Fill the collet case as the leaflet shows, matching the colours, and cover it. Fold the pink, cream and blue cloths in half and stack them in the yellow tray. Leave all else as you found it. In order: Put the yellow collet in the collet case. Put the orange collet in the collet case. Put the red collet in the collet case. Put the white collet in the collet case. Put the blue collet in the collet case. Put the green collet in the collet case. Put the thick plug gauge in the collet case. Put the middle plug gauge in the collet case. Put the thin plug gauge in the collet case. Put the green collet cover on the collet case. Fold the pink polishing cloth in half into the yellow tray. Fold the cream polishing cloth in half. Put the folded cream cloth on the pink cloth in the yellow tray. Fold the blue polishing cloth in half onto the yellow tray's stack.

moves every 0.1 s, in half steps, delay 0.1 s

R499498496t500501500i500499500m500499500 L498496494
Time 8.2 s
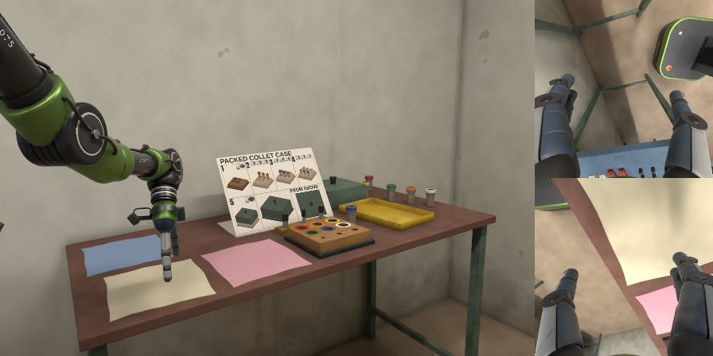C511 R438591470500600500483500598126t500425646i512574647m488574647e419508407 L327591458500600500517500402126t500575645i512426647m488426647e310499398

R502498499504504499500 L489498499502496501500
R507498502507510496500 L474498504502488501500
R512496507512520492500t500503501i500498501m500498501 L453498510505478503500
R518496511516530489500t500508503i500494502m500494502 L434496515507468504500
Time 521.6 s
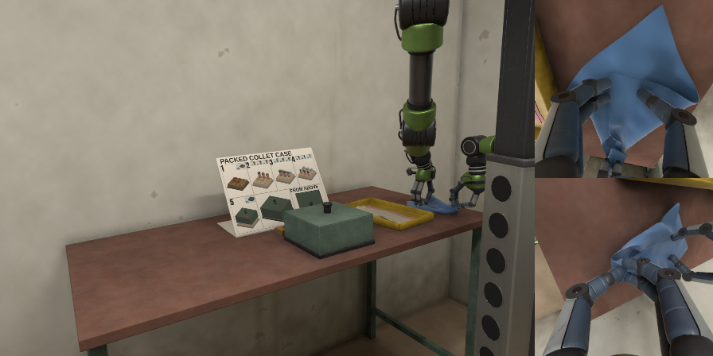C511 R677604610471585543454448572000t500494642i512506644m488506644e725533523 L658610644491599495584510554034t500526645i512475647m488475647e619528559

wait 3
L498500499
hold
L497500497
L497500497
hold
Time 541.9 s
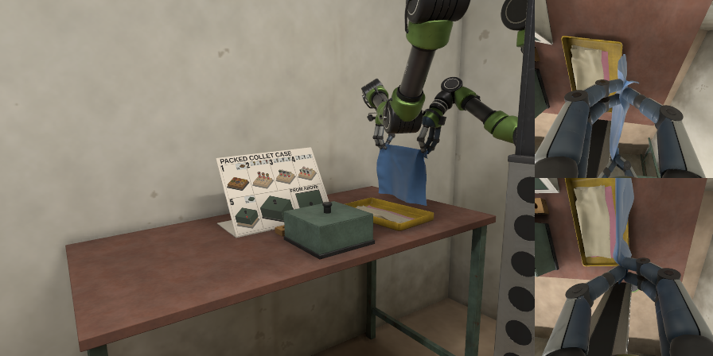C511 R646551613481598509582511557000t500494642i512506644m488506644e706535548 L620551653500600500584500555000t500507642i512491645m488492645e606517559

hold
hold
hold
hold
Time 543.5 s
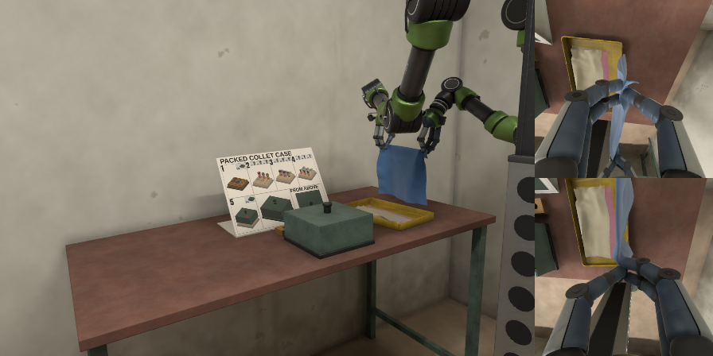C511 R646551613481598509582511557000t500494642i512506644m488506644e706535548 L620551653499600500584500554000t500507642i512491645m488492645e606517559

hold
hold
hold
hold
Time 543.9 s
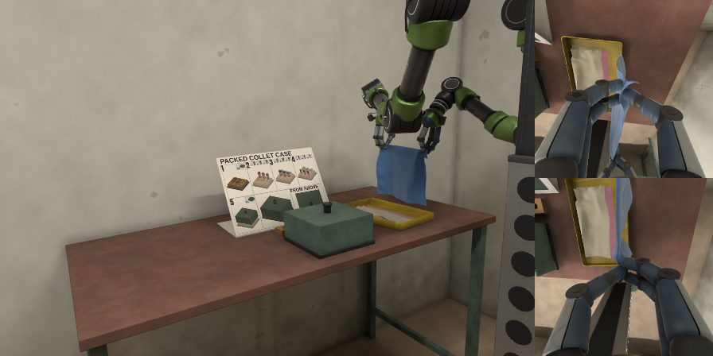C511 R646551613481598509582511557000t500494642i512506644m488506644e706535548 L620551653499600500584500554000t500507642i512491645m488492645e606517559

hold
hold
hold
R501504498 L502502499
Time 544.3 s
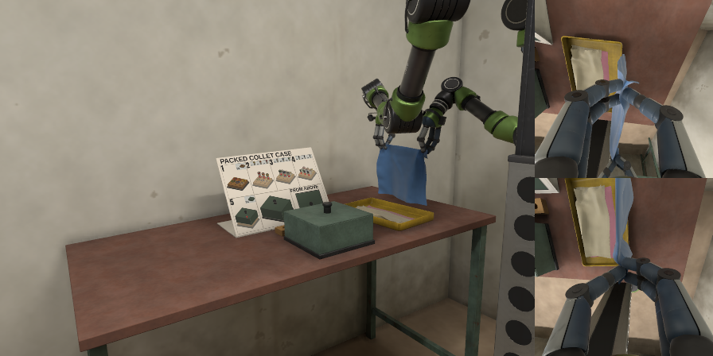C511 R646551613481598509582511557000t500494642i512506644m488506644e706535548 L620551653499600500584500554000t500507642i512491645m488492645e606517559

R504512499502502499500 L504506501499502498500
R509522502 L509514503
R513528502 L514522504
R518534503501500498500 L516528506
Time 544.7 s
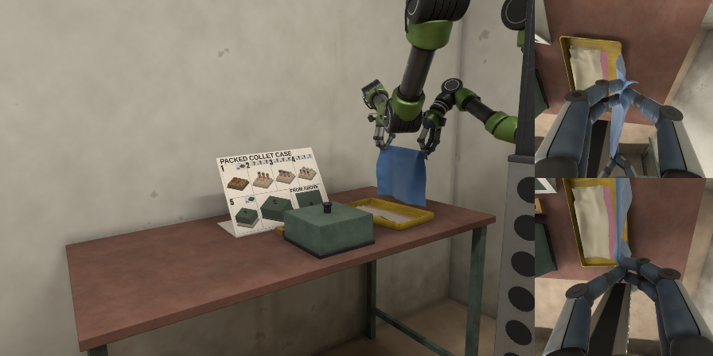C511 R646553614481598510582510556000t500494642i512506644m488506644e706535547 L621552654500600500584500554000t500507642i512491645m488492645e606516560

R518538503 L516532506
R515540502503500497500 L514534504
R513540500 L511532503
R510536497503500497500 L506530500
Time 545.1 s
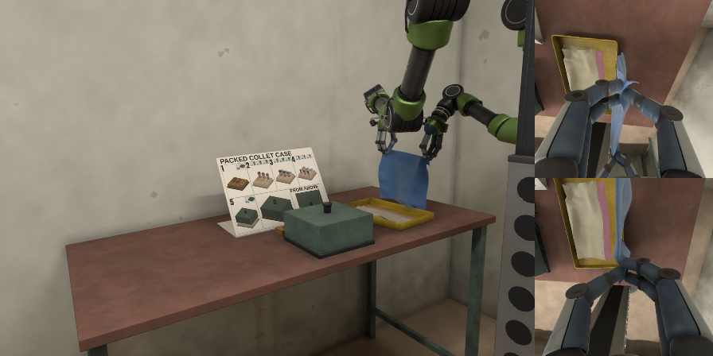C511 R649559615482598510582509556000t500494642i512506644m488506644e707535545 L623557655500600499584500554000t500507642i512491645m488492645e607516560

R505528496 L503526497
R500522492 L498520494
R493516490501500498500 L491516492
R485512484501500496500 L483512486
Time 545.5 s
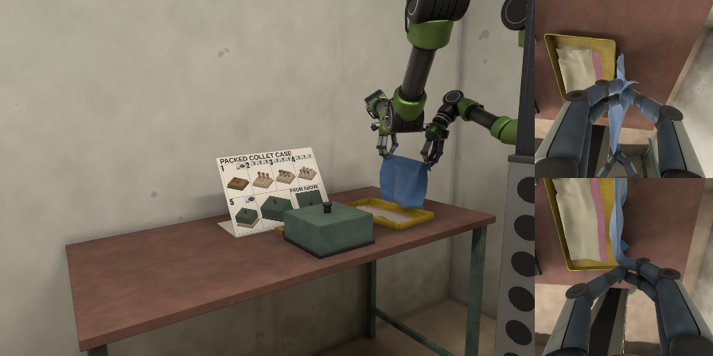C511 R650564615483598512582507556000t500494642i512506644m488506644e708534542 L624562655500600500584500554000t500507642i512491645m488492645e607516560

R480508481 L478508483
R472506477498500494500 L473506479
R470506476496500495500 L470506476
R465506473496500495500 L465506475
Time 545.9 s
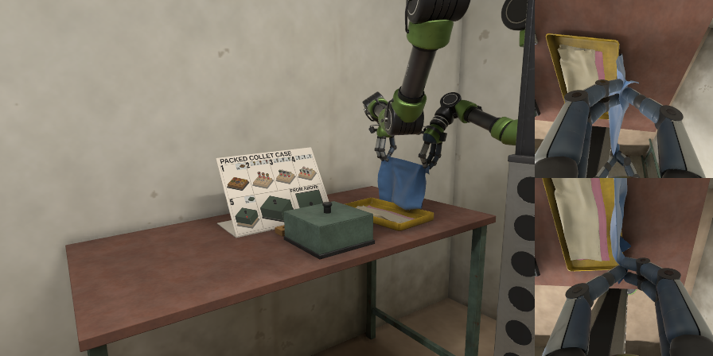C511 R647566613486598512582505556000t500494642i512506644m488506644e710534542 L622564653500600500584500554000t500507642i512491645m488492645e606518558

R462506471496500495500 L463504473
R460504472496498495500 L459504473
R458504471496498495500 L458504471
R458504471496500495500 L456504471
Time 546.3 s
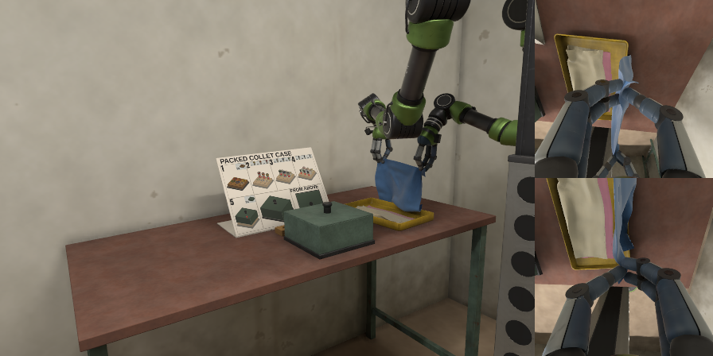C511 R642567609489599510583504556000t500494642i512506644m488506644e711534545 L616565649500600500584500554000t500507642i512491645m488492645e604521554

R457504469496500493500 L458504471
R457504469 L459504473
R458504471496500495500 L460504472
R460504472496500495500 L463504473
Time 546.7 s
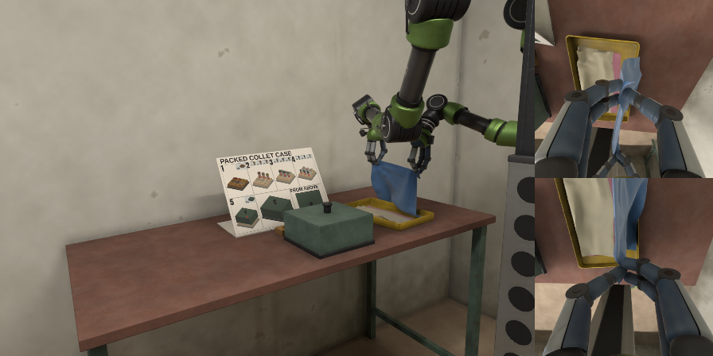C511 R635568605492599508582502557000t500494642i512506644m488506644e710535549 L609566645500600500584500554000t500507642i512491645m488492645e602523550

R465504475496500495500 L466504477
R470504477496500495500 L469504480
R476502482496500495500 L474502483
R483500486
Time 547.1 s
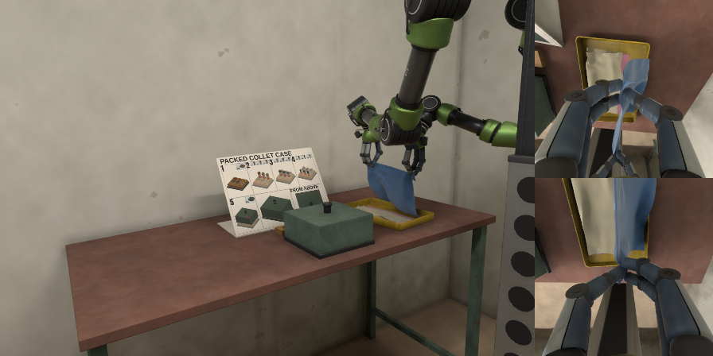C511 R629569601496600506583500556000t500494642i512506644m488506644e709535552 L604567641500600500584500554000t500507642i512491645m488492645e600525547

hold
hold
L499498498
hold
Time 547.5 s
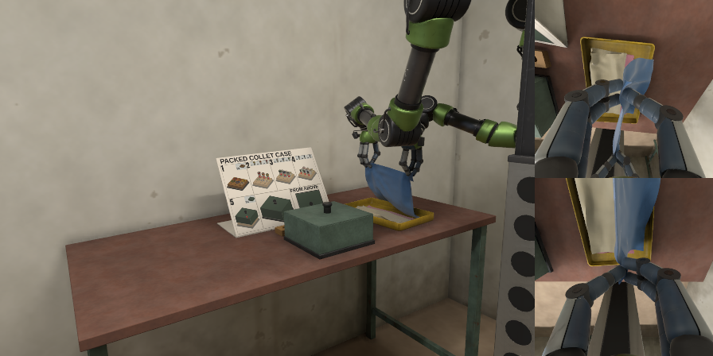C511 R627569600497600505583500556000t500494642i512506644m488506644e708536553 L601567640500600500584500554000t500507642i512491645m488492645e599525546

hold
hold
hold
hold
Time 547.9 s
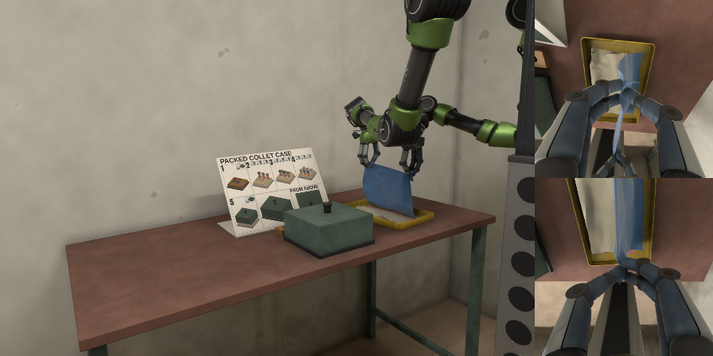C511 R627569600497600505583500556000t500494642i512506644m488506644e708536553 L601567640500600500584500554000t500507642i512491645m488492645e599525546

hold
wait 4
R499498496498498499500 L499496496
R494498495 L494496495
R489498491 L489496491501500502500
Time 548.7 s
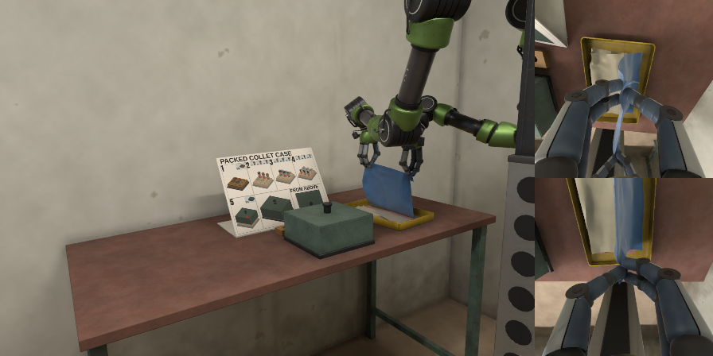C511 R627569600497600505582500557000t500494642i512506644m488506644e708536554 L601567640500600500584500554000t500507642i512491645m488492645e599525546

R483500486498500499500 L484498488
R480500483 L481500485
R478502481 L478500481
R476502482 L475502480
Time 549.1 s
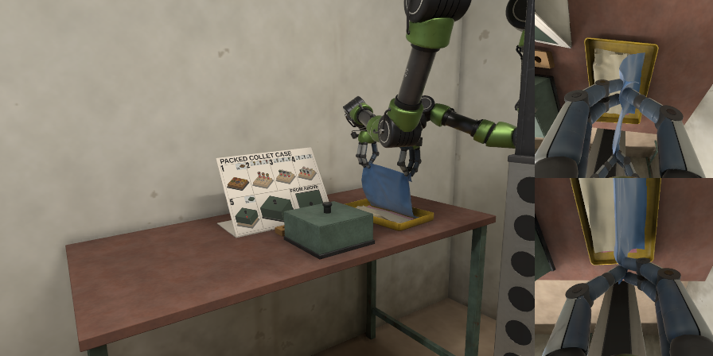C511 R625569598498600503582500557000t500494642i512506644m488506644e706536555 L599567638500600500584500554000t500507642i512492645m488492645e599526545

R473504481498500501500 L473502481
R473508481498500499500 L474508483
R473512481 L474512483
R473518481 L473518481
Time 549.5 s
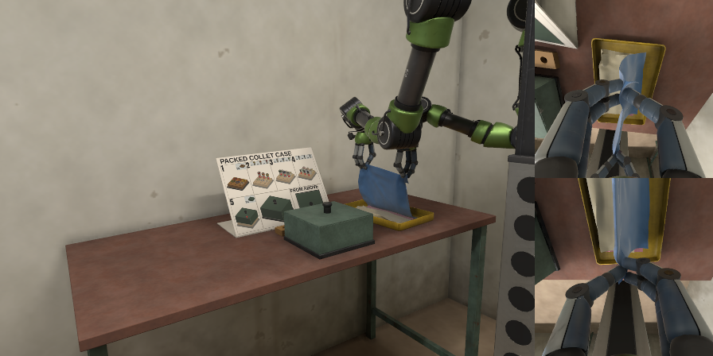C511 R621570596498600502582500557000t500494642i512506644m488506644e705536556 L595568636500600500584500554000t500507642i512492645m488492645e598527542

R475524480 L475522480
R475526480498500501500 L475526480
R475528480 L474528483
R476528482498500499500 L476528482
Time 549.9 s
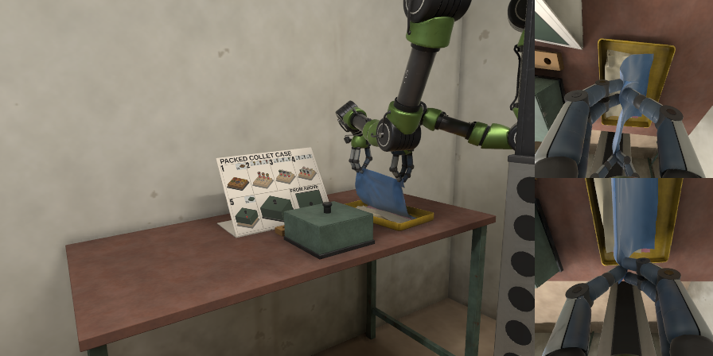C511 R616574593499600502582500557000t500494642i512506644m488506644e704536558 L591571633500600500584500554000t500507642i512492645m488492645e597528540

R477528484 L477526484
R481524485 L479524485
R483522486 L481520487
R488516487498500501500 L486516489
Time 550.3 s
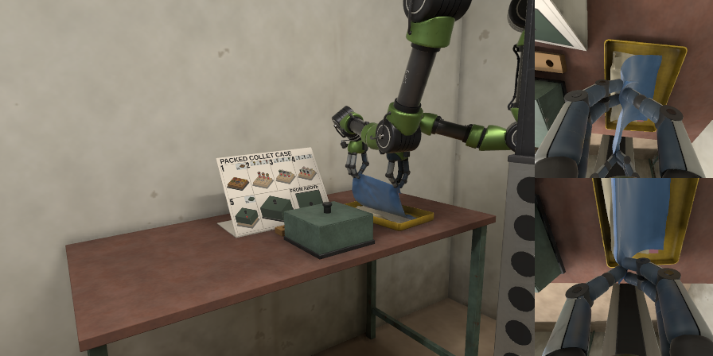C511 R612578590500600501582500557000t500494642i512506644m488506644e702536559 L587576630500600500584500554000t500507642i512492645m488492645e596528538

R491512490 L491510490
hold
L497502497
hold
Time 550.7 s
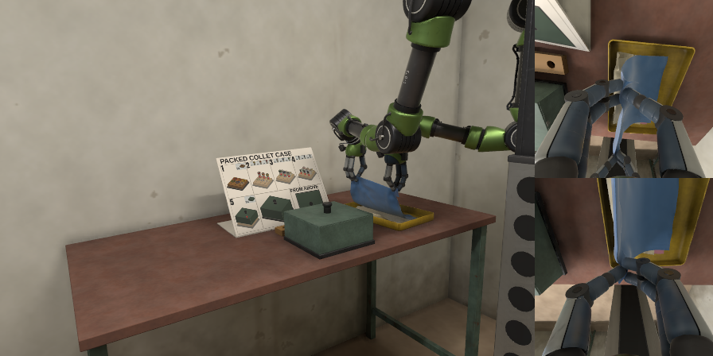C511 R611580589500600500582500557000t500494642i512506644m488506644e701536559 L585578629500600500584500554000t500507642i512492645m488492645e595529537

hold
hold
R498504494499500498500 L499502498502500499500
R496508493 L497508497501500498500
R489516491 L491516492
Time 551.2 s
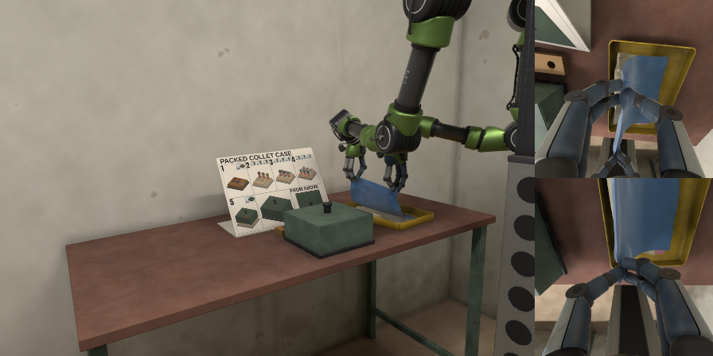C511 R610581589500600500582500557000t500494642i512506644m488506644e701536559 L585579629500600500584500554000t500507642i512492645m488492645e595529537

R485524490 L487522491
R482530489 L482530489
R480536487 L480534487
R481540487 L480540487
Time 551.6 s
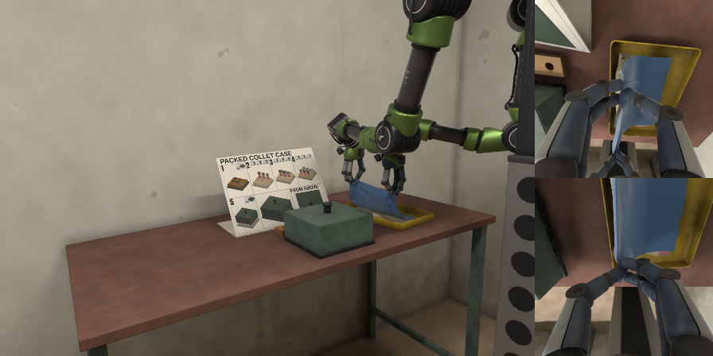C511 R608584588501600500582500557000t500494642i512506644m488506644e700536560 L583582628501600501584499554000t500507642i512492645m488492645e595529536

R481544487 L480542489
R482544489 L483544491
R485544490 L485544492
R490542495 L490542495
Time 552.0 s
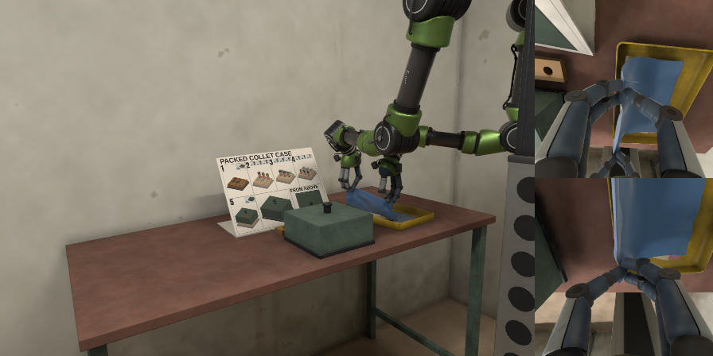C511 R605591586501600500582500557000t500494642i512506644m488506644e698536561 L580589626501600500584499554000t500507642i512492645m488492645e594529535

R495538497 L496540499
R502532501 L503532503
R510526505 L509526508
R518516511 L517516514
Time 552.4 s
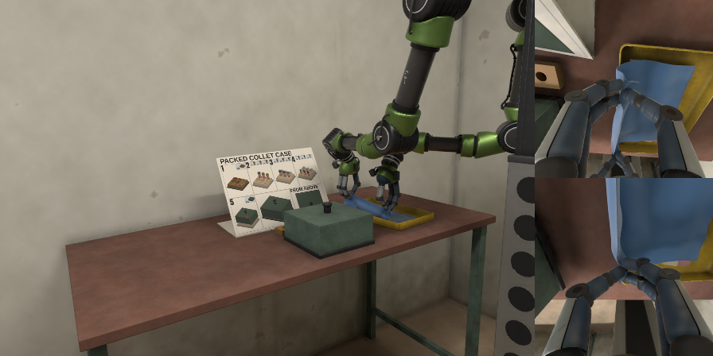C511 R603597586501600499582500557000t500494642i512506644m488506644e697536561 L578596626501600500584499554000t500507642i512492645m488492645e593529536

R525506515 L523508516
R528498519 L529500521
R531496522 L531496522
R533494521 L534494523
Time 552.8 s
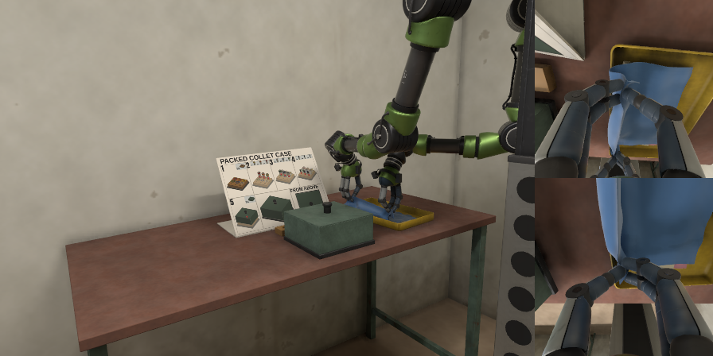C511 R607599588500600500582500557000t500494642i512506644m488506644e698536561 L581598629501600500584499554000t500507642i512492645m488492645e594528538

R536496523 L534494523
R536498523 L535498525
R536502525 L535502525
R536504523 L536506523
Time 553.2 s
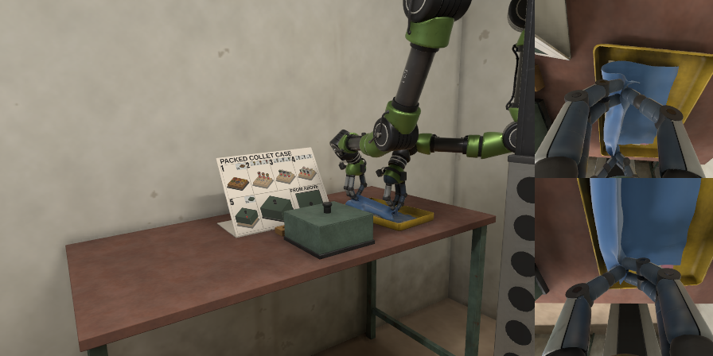C511 R612599592500600499582500557000t500494642i512506644m488506644e701536559 L587598633500600500584499554000t500507642i512492645m488492645e595527541

R535508521 L535510521
R534510517 L533514520
R532512516 L530516518
R527512515 L525514515
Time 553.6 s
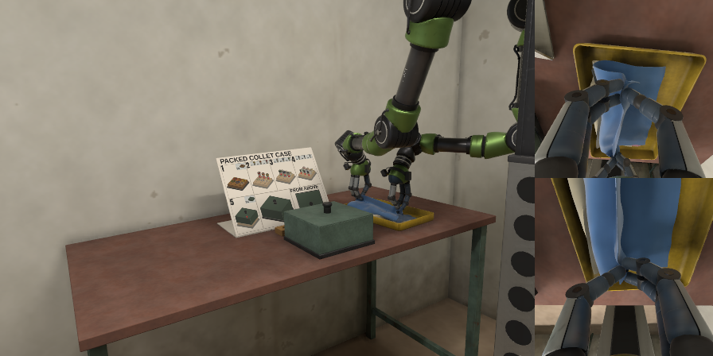C511 R618600596500600499582500557000t500494642i512506644m488506644e703536558 L592599636501600500584499554000t500507642i512492645m488492645e596526544

R522512512 L522514512
R517510508 L517510509
R512508505 L512506507
L507504502
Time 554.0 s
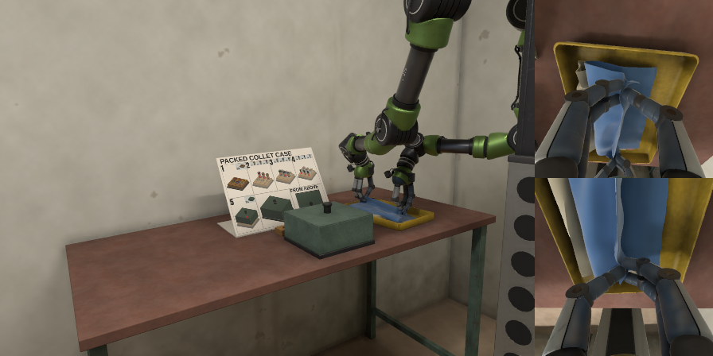C511 R621602599500600499582500557000t500494642i512506644m488506644e704536557 L596602639501600500584499554000t500507642i512492645m488492645e597524547

hold
hold
hold
R502502499 L499500498
R502504499502500501500 L498502499499500502500
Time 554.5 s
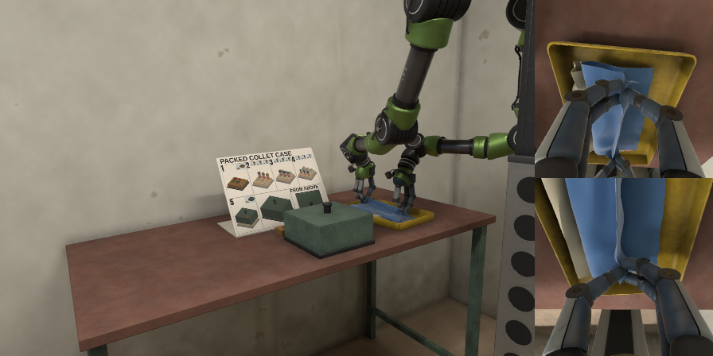C511 R622602599500600499582500557000t500494642i512506644m488506644e704536557 L597602639501600500584499554000t500507642i512492645m488492645e597524548

R501506498 L497506497
R499508496 L497508497
R496510495 L496510495
R496512495 L495510497
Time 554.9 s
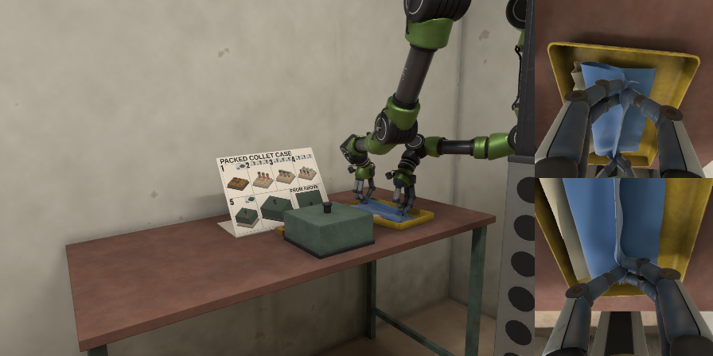C511 R622603599500600500582500557000t500494642i512506644m488506644e704536556 L596603639500600500584500554000t500507642i512492645m488492645e597524548

R494512495 L493510498
R494512495 L493510498
R494510495 L494510495
R497510497 L497508497
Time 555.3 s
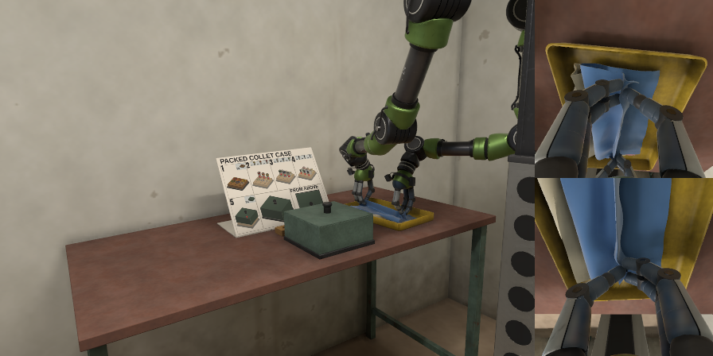C511 R621606599500600500582500557000t500494642i512506644m488506644e704536557 L596605639500600500584501554000t500507642i512492645m488492645e597523549

R499508496 L499508496
R501508498 L499506498
L499504498
hold
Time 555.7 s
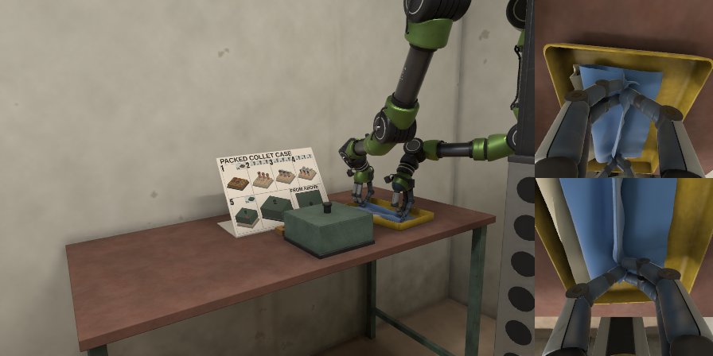C511 R621607599500600501582500557000t500494642i512506644m488506644e704536557 L595607639500600500584501554000t500507642i512492645m488492645e597523549

hold
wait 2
L499502498
hold
hold
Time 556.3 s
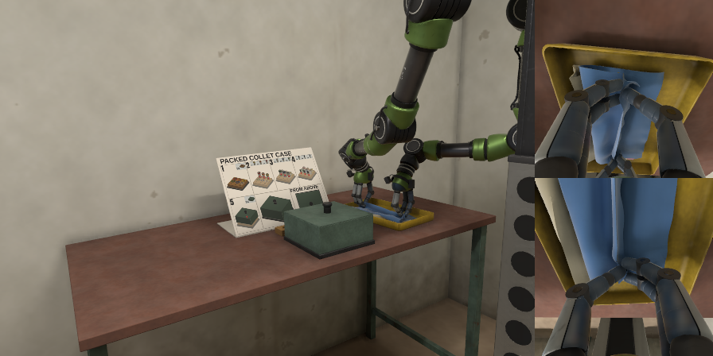C511 R621607599500600501582500557000t500494642i512506644m488506644e703536557 L595608639500600500584501554000t500507642i512492645m488492645e597523549

R501502498499500502500t500510495i500492497m500492497 L502500499t500490496
R504502499t500504499i500497499m500497499 L504498501499500502500t500491496i500509497
R509500502t500494503i500506502m500505502 L507498504t500492497i500507497m500507497
R511500503499500502500t500491503i500508502m500507502 L509500503499500504500t500498500i500503499m500502499
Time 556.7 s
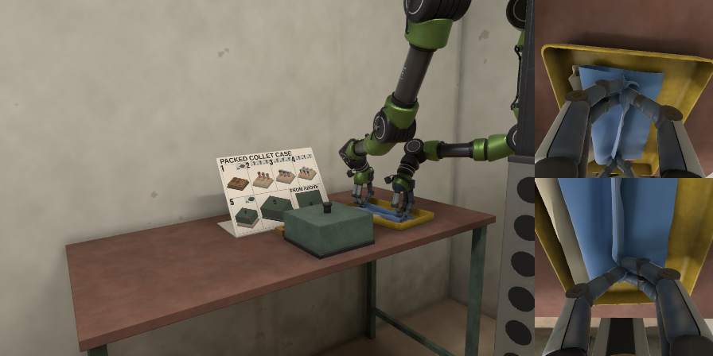C511 R621607599499600500582501557000t500493643i512506645m488507645e704536557 L595608639499600500584501554000t500507642i512492645m488492645e597523549

R511500503t500487503i500512502m500511502 L509500503499500502500t500508502i500495501m500494501
R509500503499500502500t500491501i500512502 L509500503t500511503i500492502m500492502
R509500503t500493500m500508500 L509498503t500515503i500489502m500489502
R509500503i500504500m500504500 L507498504t500509502i500492501m500493501
